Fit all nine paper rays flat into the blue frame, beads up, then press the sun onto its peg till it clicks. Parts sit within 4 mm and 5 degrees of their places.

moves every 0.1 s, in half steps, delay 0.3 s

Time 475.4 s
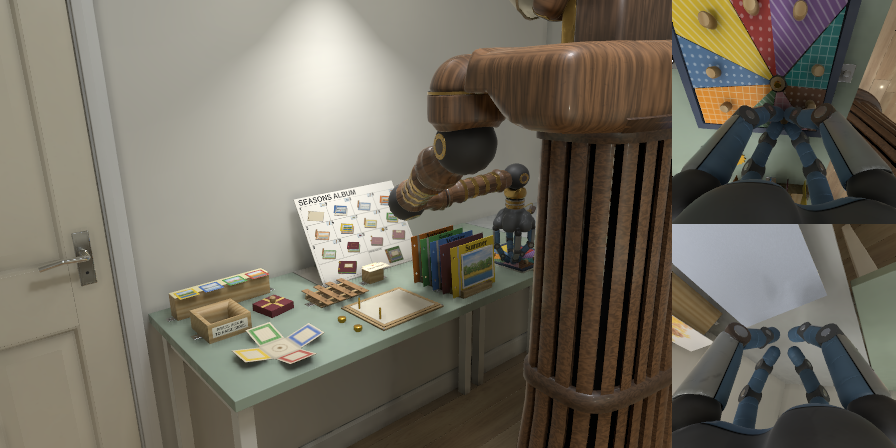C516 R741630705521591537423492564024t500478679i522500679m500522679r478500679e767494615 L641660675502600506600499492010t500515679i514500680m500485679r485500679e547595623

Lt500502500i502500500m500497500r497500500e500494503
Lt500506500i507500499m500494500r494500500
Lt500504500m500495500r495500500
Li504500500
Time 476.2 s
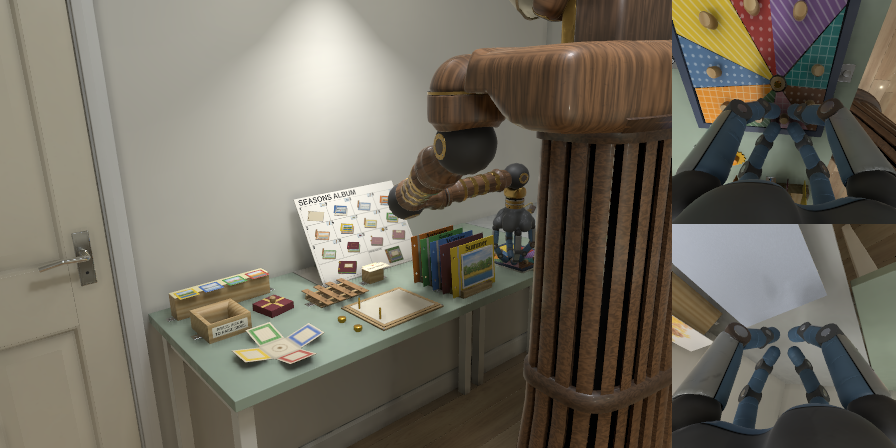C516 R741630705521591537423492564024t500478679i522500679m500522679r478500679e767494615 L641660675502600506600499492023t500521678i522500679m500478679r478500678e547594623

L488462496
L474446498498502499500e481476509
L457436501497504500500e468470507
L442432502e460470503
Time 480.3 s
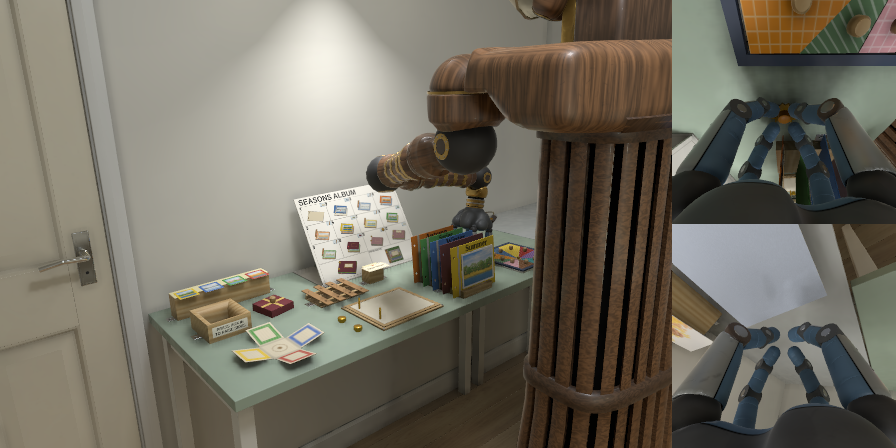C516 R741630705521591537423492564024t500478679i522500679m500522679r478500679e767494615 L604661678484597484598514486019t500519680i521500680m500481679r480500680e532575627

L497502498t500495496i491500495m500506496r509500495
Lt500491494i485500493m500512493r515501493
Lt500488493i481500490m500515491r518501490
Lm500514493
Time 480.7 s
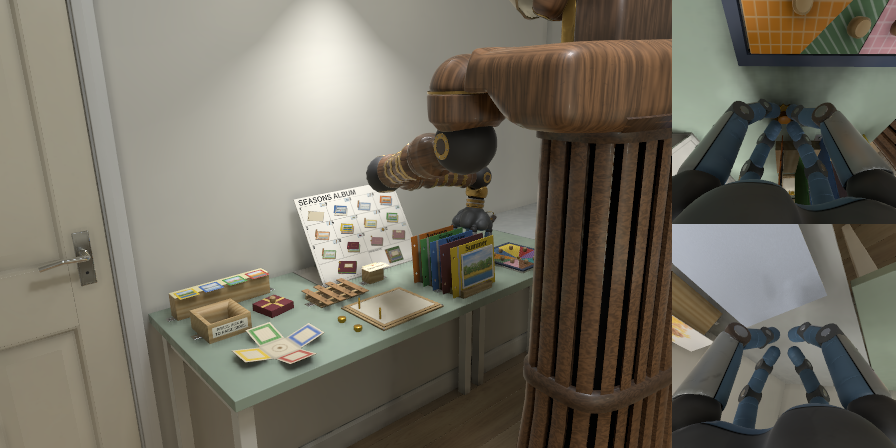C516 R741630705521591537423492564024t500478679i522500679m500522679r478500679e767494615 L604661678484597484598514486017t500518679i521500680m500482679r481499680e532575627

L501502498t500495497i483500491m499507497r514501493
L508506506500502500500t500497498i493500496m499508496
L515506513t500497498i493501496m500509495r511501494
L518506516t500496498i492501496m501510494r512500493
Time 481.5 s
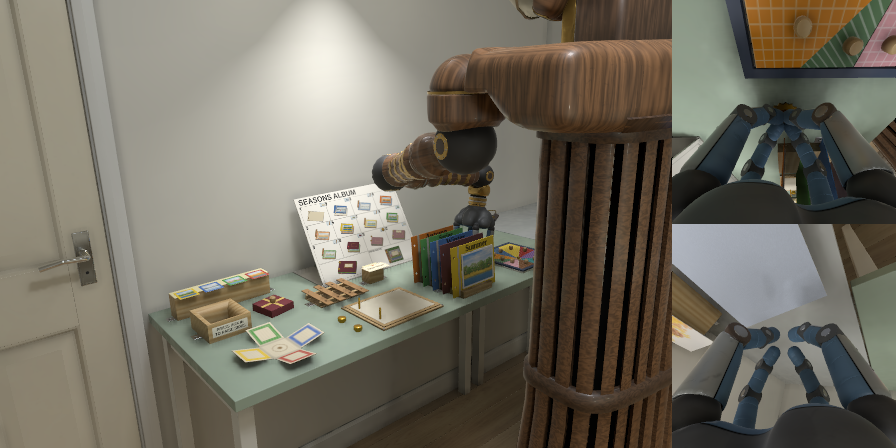C516 R741630705521591537423492564024t500478679i522500679m500522679r478500679e767494615 L607660681484597484598514485003t500510675i511499675m499487676r486499678e538574629

L498508496
hold
L498506496t500501500i497501498m501504497r507501495
Lt500509503i507501502m501495501r497501499
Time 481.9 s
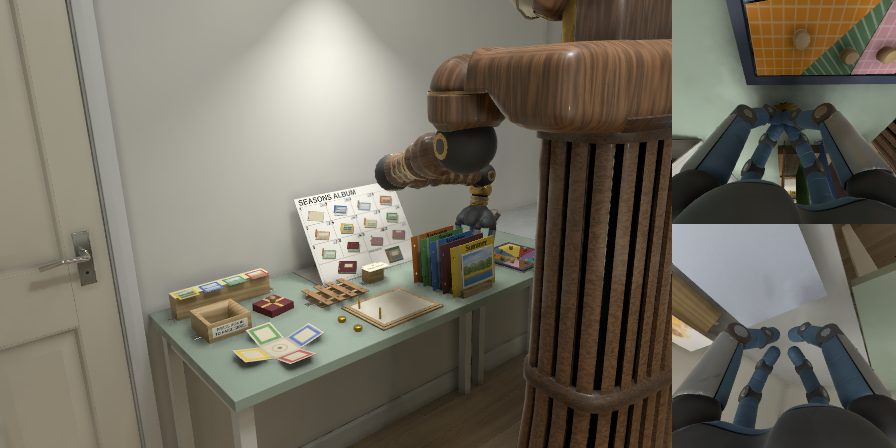C516 R741630705521591537423492564024t500478679i522500679m500522679r478500679e767494615 L608660682484597484598514485003t500510675i511499675m499487676r486499677e538575629

Lt500514504i513501504m501489503r490501501
L500504497t500515505i514501504m500489503r489501502
Lt500516505m500492502
L500498497t500505502r496500501
Lt500501500
Lt500498499
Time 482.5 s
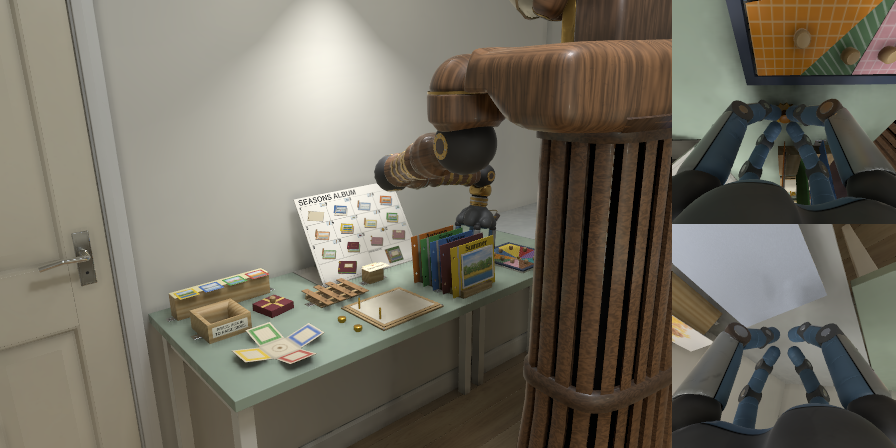C516 R741630705521591537423492564024t500478679i522500679m500522679r478500679e767494615 L608661682484597484598514485026t500523678i522500678m500478678r477500678e538575629

Lt500498499
Lt500499500
L500496497t500498500i498500500m500502500r503500500
L500486497i498500499m500502499r503500499
L500474497t500495498i492500497m500508497r508500497
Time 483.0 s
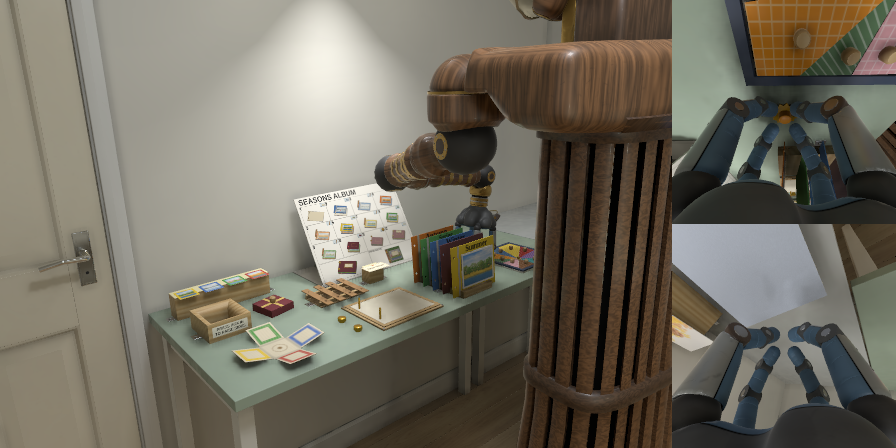C516 R741630705521591537423492564024t500478679i522500679m500522679r478500679e767494615 L608661682484597484598514485030t500525679i525500679m500476679r475500679e538575629

L500462497t500499500i499500500m500501500r501500500e500476507
L500448497t500497499i496500498m500505498r505500498
L498430499502500497500t500500501i502500502m500498502r498500502
L498418496506500492500t500498499i498500499m500502499r502500499
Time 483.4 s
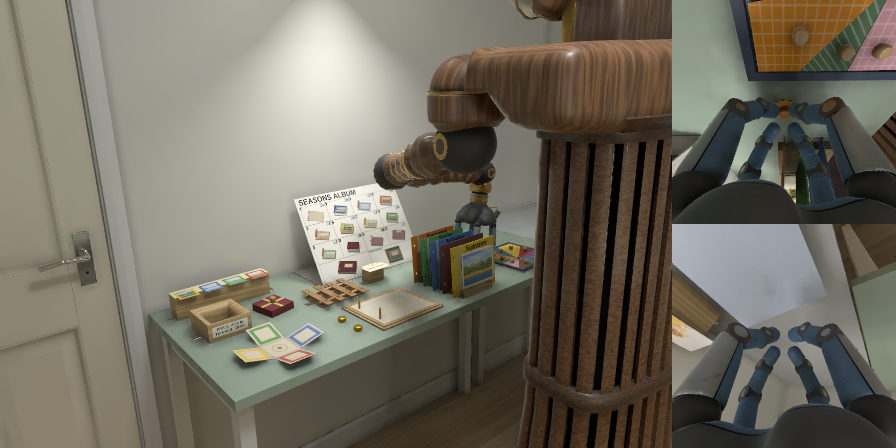C516 R741630705521591537423492564024t500478679i522500679m500522679r478500679e767494615 L608656682484597484598514485021t500522678i520500677m500480677r480500677e537572630

L495414496511500488500t500501501i502500502m500497502r497500502e457464494
L495418494515500486500i501500501r498500501e453468490
L496428495513500485500e455478487
L496444495512500487500e465484490
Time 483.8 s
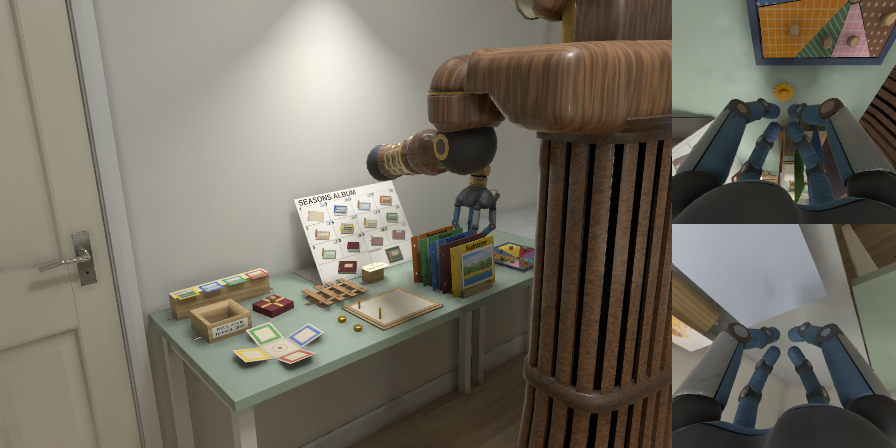C516 R741630705521591537423492564024t500478679i522500679m500522679r478500679e767494615 L608639682489599489599509485021t500521678i521500678m500480678r480500678e529565629

L497460498509500491500
L500472497505500494500
L500486497
hold
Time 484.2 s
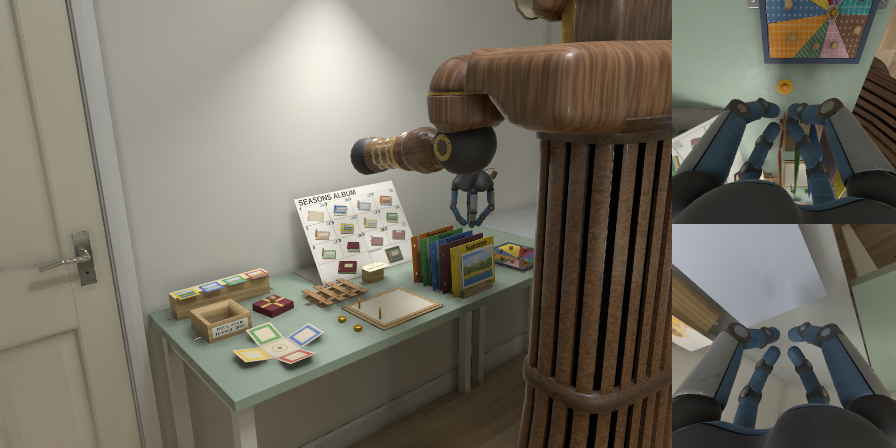C516 R741630705521591537423492564024t500478679i522500679m500522679r478500679e767494615 L607626682499600499599501486024t500522679i522500679m500478679r478500679e520561626

hold
hold
hold
L498518496t500503500i503500500m500496500r496500500
L499540494
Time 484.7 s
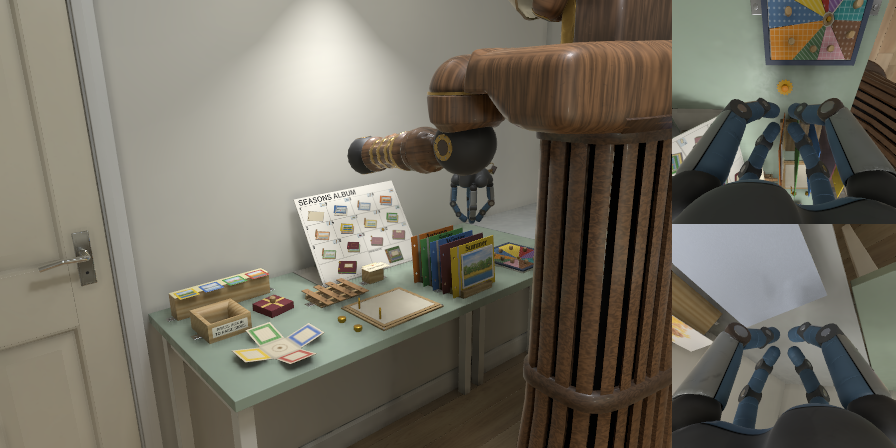C516 R741630705521591537423492564024t500478679i522500679m500522679r478500679e767494615 L608624682500600500599500486024t500522679i522500679m500478679r478500679e519560626

L499564494t500503500i503500500m500497500e504530495
L500584497e509542494
L500594497e510550493
L499596494e510546493
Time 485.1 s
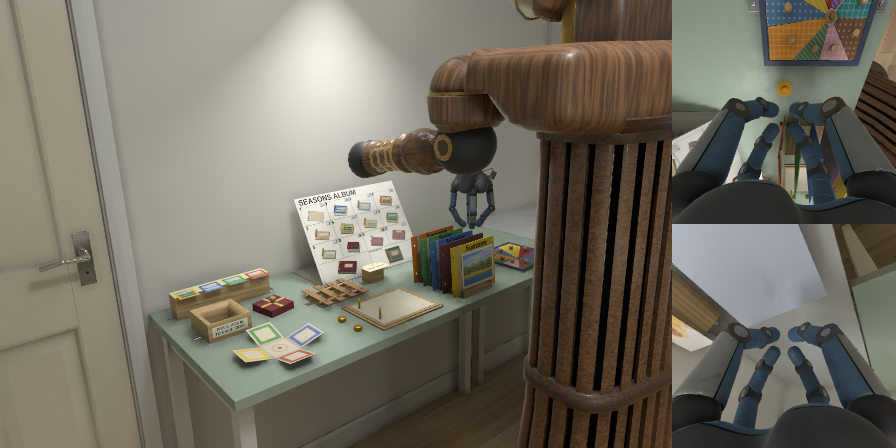C516 R741630705521591537423492564024t500478679i522500679m500522679r478500679e767494615 L608633681500600500599500486030t500525679i525500679m500475679r475500679e519565625

L499582494
L501562496
L500544497
L500528497
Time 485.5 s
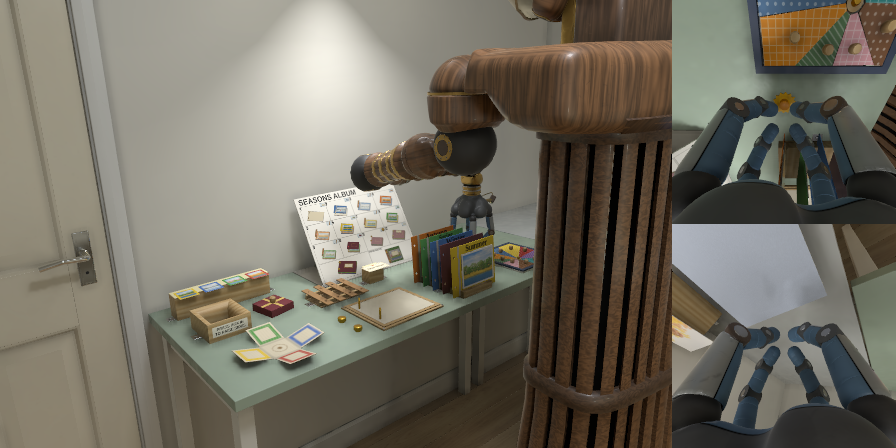C516 R741630705521591537423492564024t500478679i522500679m500522679r478500679e767494615 L607654681500600499599500486031t500525679i525500679m500475679r475500679e521575623

L498514496
hold
hold
hold
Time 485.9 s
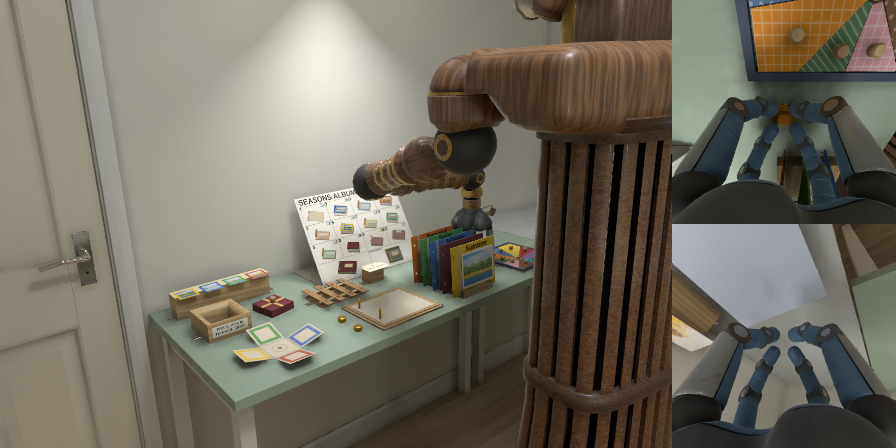C516 R741630705521591537423492564024t500478679i522500679m500522679r478500679e767494615 L608661681500600500599500486031t500525679i525500679m500475679r475500679e522579622

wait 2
L501498498t500497500i497500500m500503500r503500500
L501500498500502500500t500495500i495500500m500505500r505500500
L500500497t500495500i495500500m500505500r505500500
Lt500495500i495500500m500506500r505500500
Lt500495500i495500500m500506500r505500500
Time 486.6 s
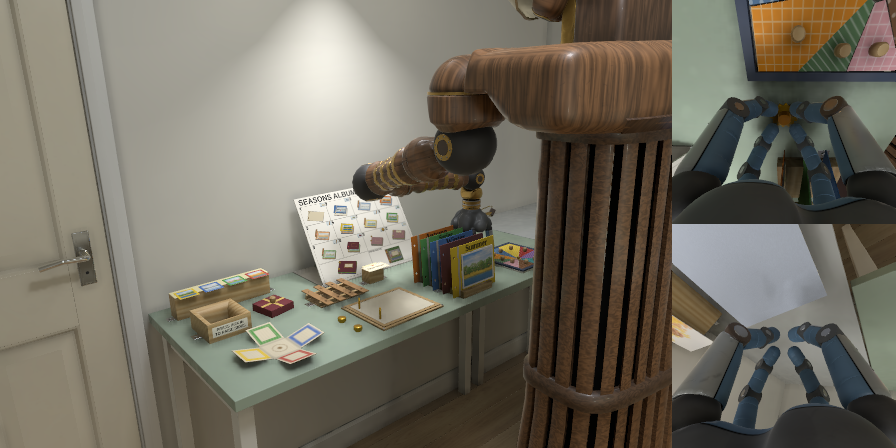C516 R741630705521591537423492564024t500478679i522500679m500522679r478500679e767494615 L608661681500600500599500486029t500524679i524500679m500476679r476500679e522579622

Lt500495500i495500500m500506500r505500500
L500500497t500499500i494500500m500501500r506500500
Lt500498499i498500499m500503499r503500499
Lt500490494i487500492m500515491r514500491
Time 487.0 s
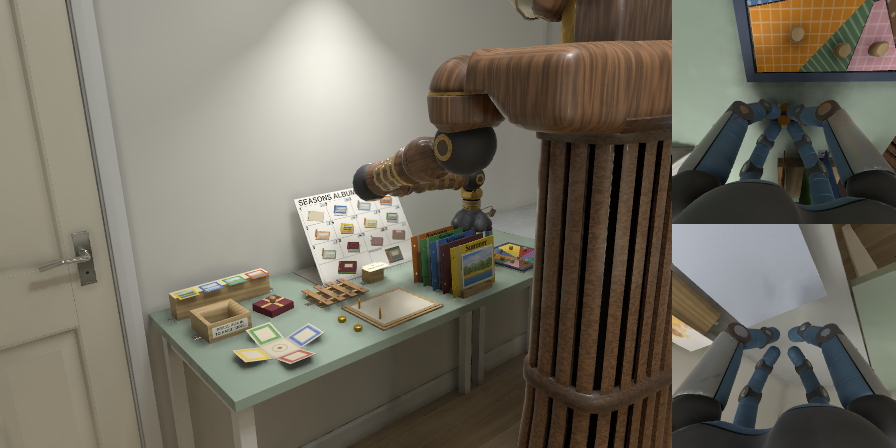C516 R741630705521591537423492564024t500478679i522500679m500522679r478500679e767494615 L608661681500600500599500485017t500518679i519500679m500482680r481500679e522579622

Lt500482489i476500483m500527483r525500483
Lt500477486i468500478m500533477r532500478
L500496497i470500479m500532478r531500479
L500486497t500479487
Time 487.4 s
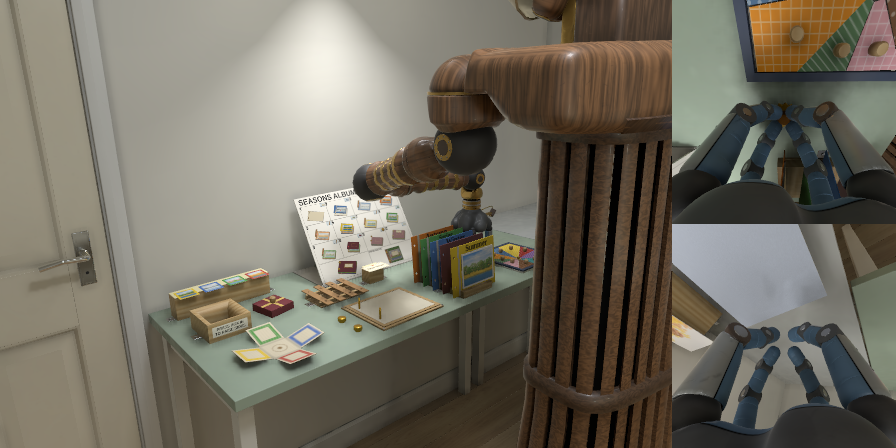C516 R741630705521591537423492564024t500478679i522500679m500522679r478500679e767494615 L608662681500600500599500485014t500517679i516500679m500483679r483500679e522580622

L504474498e503484507
L516464499504504498500e507480510
L533456499508508499500e513478512
L557458499515514496500e521482515
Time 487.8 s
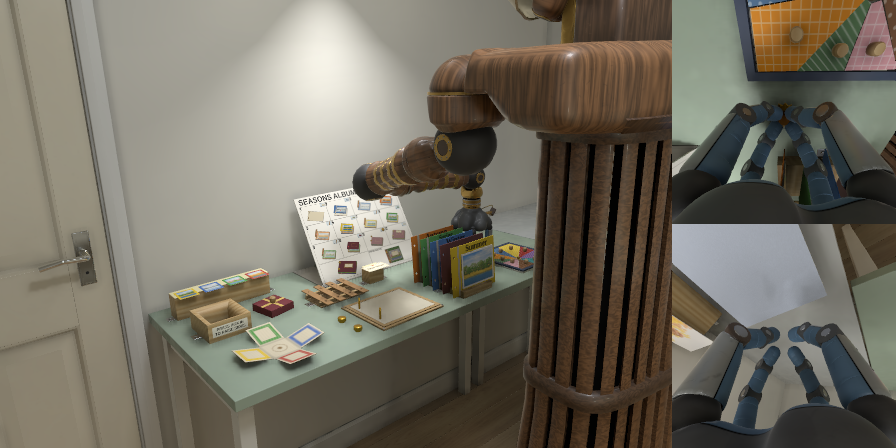C516 R741630705521591537423492564024t500478679i522500679m500522679r478500679e767494615 L608658681500600500599500485013t500516678i516500678m500484679r483500679e522578622

L578466502522518494500e528490516
L586480503516520495500e548496520
L591492504507520497500e570494526
L590502506493520503500e594490531
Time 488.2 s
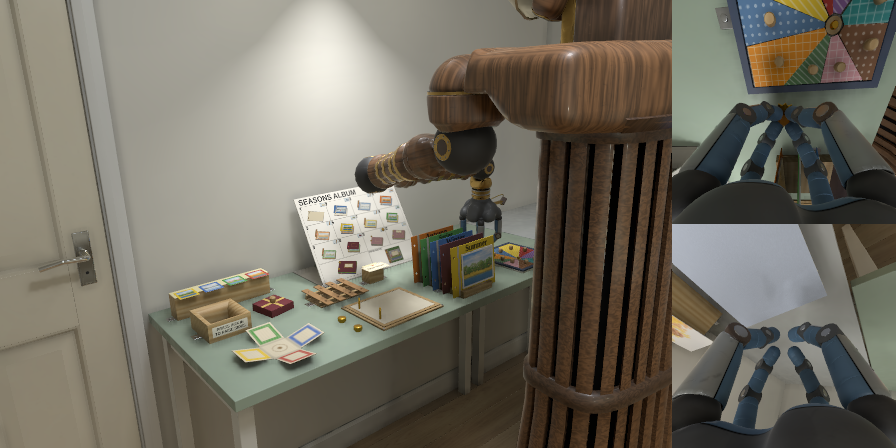C516 R741630705521591537423492564024t500478679i522500679m500522679r478500679e767494615 L623650682504599512596499473013t500516678i516500678m500484679r483500679e526574625

L584508507485520507500e611490531
L570512506484516508500e605494522
L552516503488512506500e589502513
L534516500493508503500e558504505
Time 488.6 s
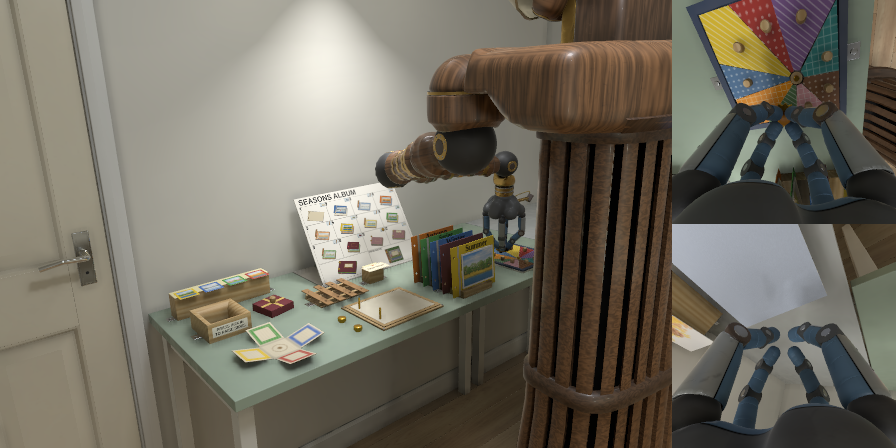C516 R741630705521591537423493564024t500478679i522500679m500522679r478500679e767494615 L640651684503600506592500460013t500516678i516500678m500484679r483500679e545572632

L518516499499506502500
L507508497
L500502497501500498500
hold
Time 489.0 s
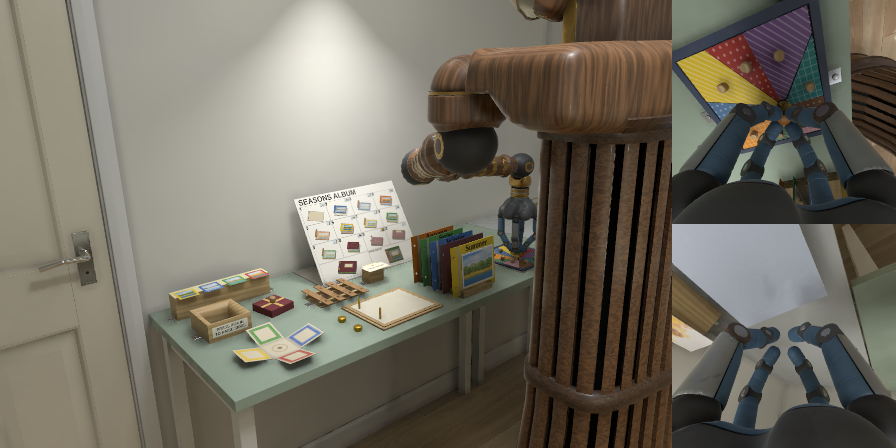C516 R741630705521591537423492564024t500478679i522500679m500522679r478500679e767494615 L649655684499600499589500454013t500516678i516500678m500484679r484500679e559572633

hold
hold
hold
hold
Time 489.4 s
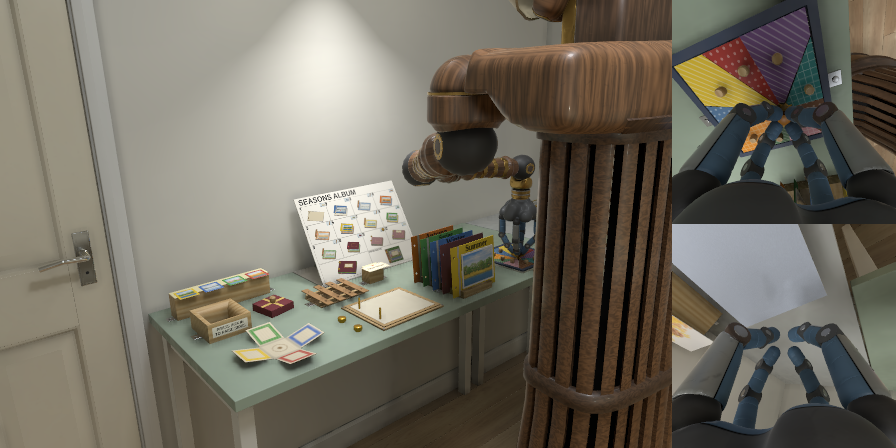C516 R741630705521591537423492564024t500478679i522500679m500522679r478500679e767494615 L649655684500600500589500453013t500516678i516500678m500484679r483500679e558573633

L501500498
L503502500
L503504500
L503506500
L501506498
L500508497
L498510496
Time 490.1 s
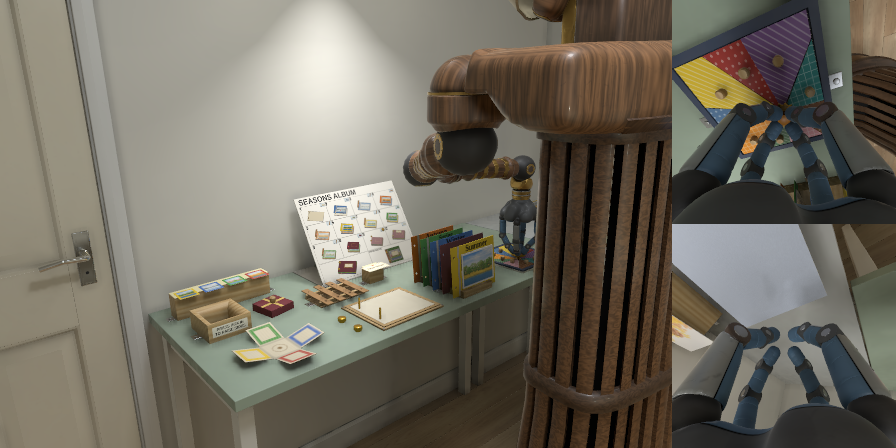C516 R741630705521591537423492564024t500478679i522500679m500522679r478500679e767494615 L650656685500600500589500454013t500516678i516500678m500484679r483500679e560573633

L500512497
L500512497
L500514497
hold
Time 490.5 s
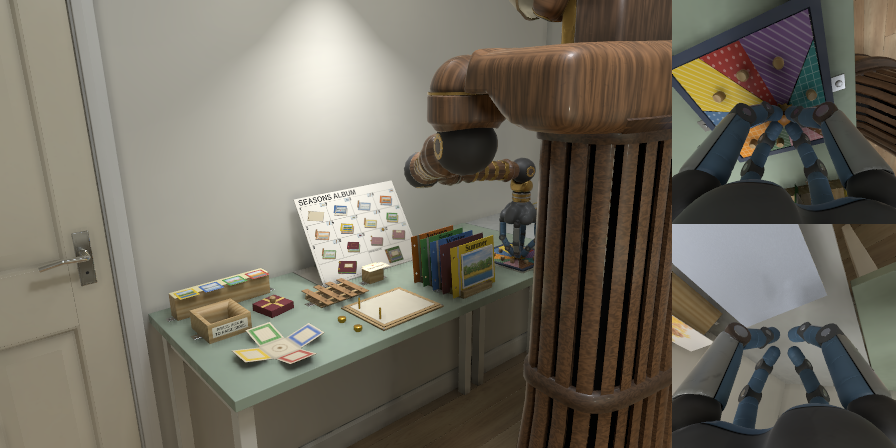C516 R741630705521591537423492564024t500478679i522500679m500522679r478500679e767494615 L650659685500600500589500453013t500516678i516500678m500484679r483500679e560575633

hold
hold
hold
hold
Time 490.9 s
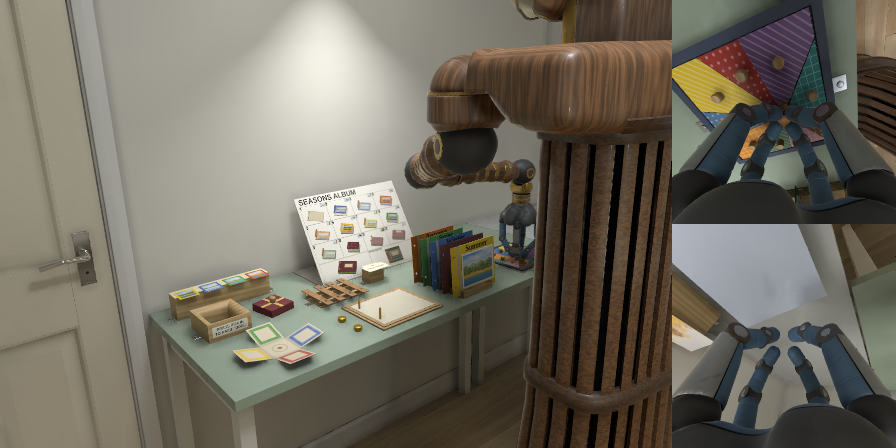C516 R741630705521591537423492564024t500478679i522500679m500522679r478500679e767494615 L649659685500600500589500453013t500516678i516500678m500484679r483500678e560575633

L500504497
L500496497
L500494497
hold
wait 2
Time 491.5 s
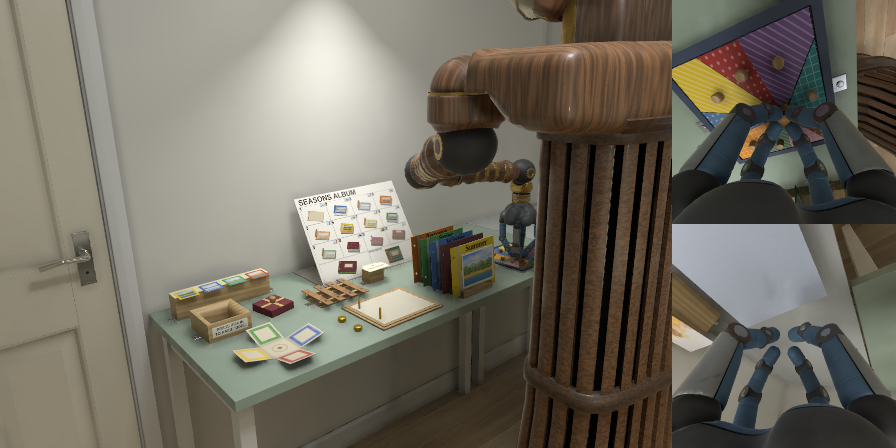C516 R741630705521591536423492564024t500478679i522500679m500522679r478500679e767494615 L649659685500600500588500453013t500516678i516500678m500484679r483500679e560575633

hold
Lt500484490i477500485m500524485r524500485
L500496497t500494497i492500496m500509496r509500496
Lt500501500i501500500m500499500r499500500
Lt500501500i501500500m500499500r499500500
Lt500502499i501500499m500499499r498500499
Lt500502499i502500499m500498499r498500499
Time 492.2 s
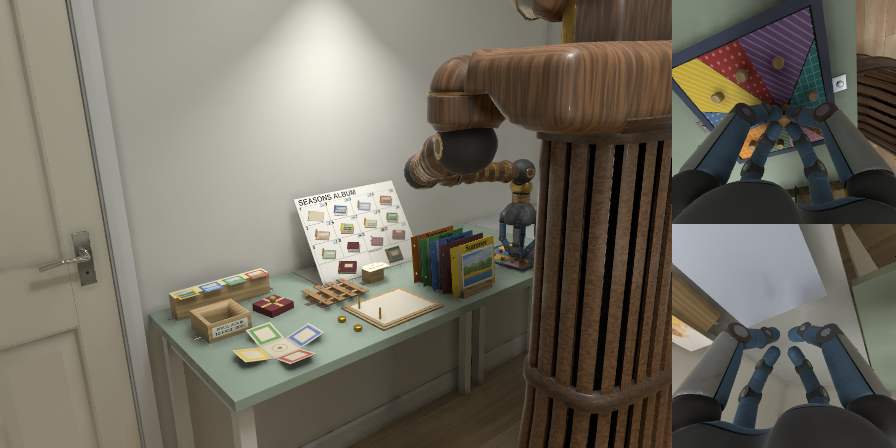C516 R741630705521591537423492564024t500478679i522500679m500522679r478500679e767494614 L649659685500600500589500453015t500517679i517500679m500483679r482500679e560575633

Lt500505499i505500499m500494499r495500499
L500498497t500506500i507500500m500492499r493500500
Lt500505501i506500501m500494501r495500501
Lm500497501
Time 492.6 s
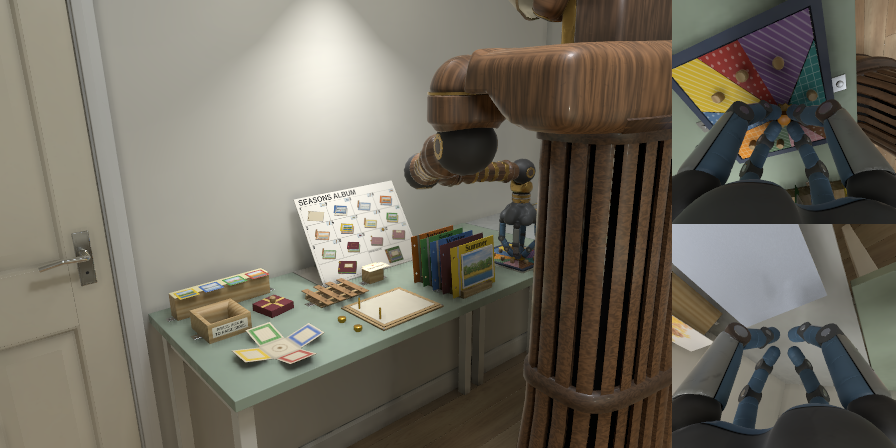C516 R741630705521591537423492564024t500478679i522500679m500522679r478500679e767494615 L650659685500600500589500453023t500522678i521500678m500479678r478500678e560575633

hold
hold
L500486497t500503500i503500500m500498500r498500500
L498470496t500508500i508500500m500492500r492500500e499480504
L496452492504500498500t500513500i514500500m500487500r487500500e484472505
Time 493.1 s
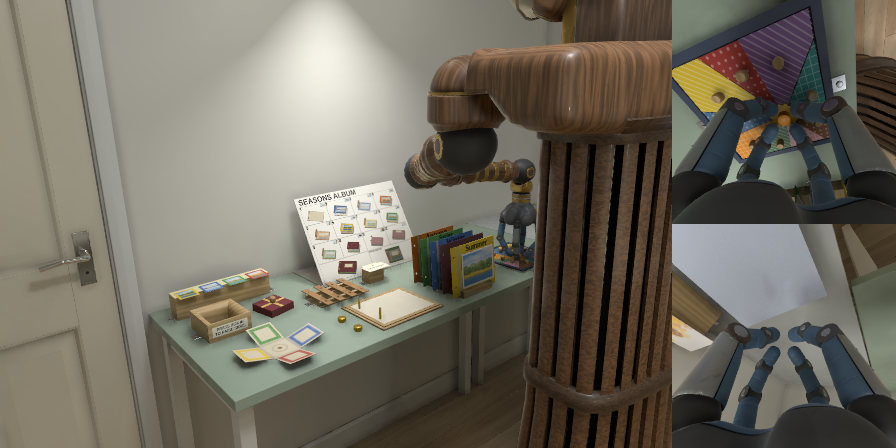C516 R741630705521591537423492564024t500478679i522500679m500522679r478500679e767494615 L650659685500600500589500453032t500525679i525500679m500474679r474500679e560575633

L491438486508500496500t500512500i513500500m500487500r487500500
L482422480511500495500t500508500
L479414475514500495500e446466500
L477410471515500493500e442464498
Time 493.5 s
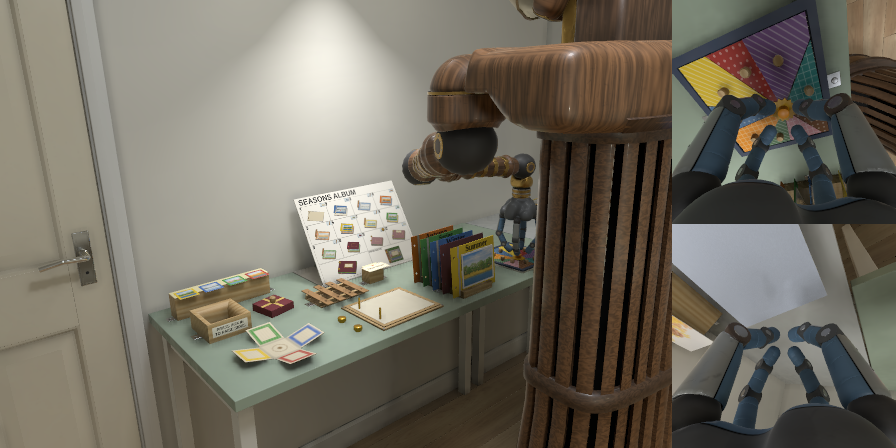C516 R741630705521591537423492564024t500478679i522500679m500522679r478500679e767494615 L649651684501600502589500454050t500535679i534500679m500466679r466500679e555570633

L477410471516500492500e442466495
L477410471516500492500e447464494
L475410470515500493500e453464493
L477410471515500493500e454464492
